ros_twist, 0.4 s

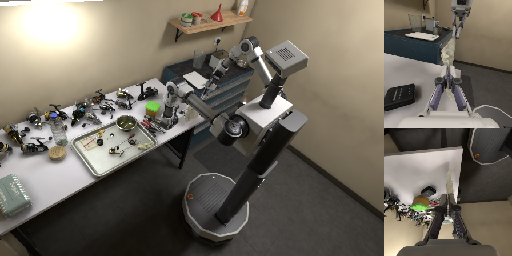R 528 -131 934, -2 47 -88, -100 3 3, 2. L 520 52 886, 17 -98 -11, -98 -18 9, 1. Camera -225 1028 1940, 40 -60 -70, -69 -70 21

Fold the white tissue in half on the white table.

right_twist: {linear: {x: 0.037, y: -0.004, z: -0.099}, angular: {x: -0.05, y: 0.14, z: -0.12}}
right_gripper: {position: 0.000}
left_twist: {linear: {x: 0.006, y: -0.005, z: -0.099}, angular: {x: 0.44, y: 0.40, z: 0.25}}
left_gripper: {position: 0.000}
